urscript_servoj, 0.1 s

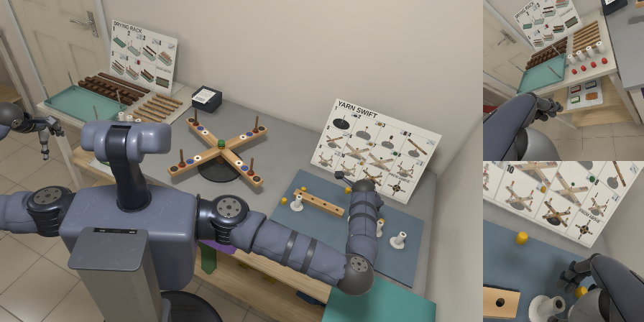R joints 90 118 -95 101 65 -55 41, 300 -705 74, 0 0 -100, 64 -77 0, 38, tips 15 21 124, 24 73 126, 6 74 125, -10 41 66, -22 40 59. L joints 82 98 -50 132 90 -82 37, 380 372 242, 0 0 -100, -100 0 0, 96, tips 15 12 123, 21 -106 124, 4 -106 125, -13 -107 122, -28 -104 102. Torso joints 617. Base. Camera -444 -218 1009, 72 -4 -69, 1 -100 7
servoj([1.5772, 2.0620, -1.6615, 1.7637, 1.1428, -0.9652, 0.7229]) # right
rq_move(155) # right
set_thumb([0.015, 0.021, 0.124]) # right
set_index([0.024, 0.073, 0.126]) # right
set_middle([0.006, 0.074, 0.125]) # right
set_ring([-0.010, 0.041, 0.066]) # right
set_little([-0.022, 0.040, 0.059]) # right
servoj([1.4265, 1.7022, -0.8796, 2.3075, 1.5766, -1.4386, 0.6396]) # left
rq_move(0) # left
set_thumb([0.015, 0.012, 0.123]) # left
set_index([0.021, -0.106, 0.124]) # left
set_middle([0.004, -0.106, 0.125]) # left
set_ring([-0.013, -0.107, 0.122]) # left
set_little([-0.028, -0.104, 0.102]) # left
set_torso([0.617])
set_base([0.000, 0.000, 0.0000])

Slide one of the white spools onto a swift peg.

servoj([1.5661, 2.0511, -1.7066, 1.7587, 1.1121, -0.9277, 0.7638]) # right
rq_move(179) # right
set_thumb([0.015, 0.026, 0.124]) # right
set_index([0.024, 0.068, 0.126]) # right
set_middle([0.006, 0.070, 0.125]) # right
set_little([-0.021, 0.040, 0.059]) # right
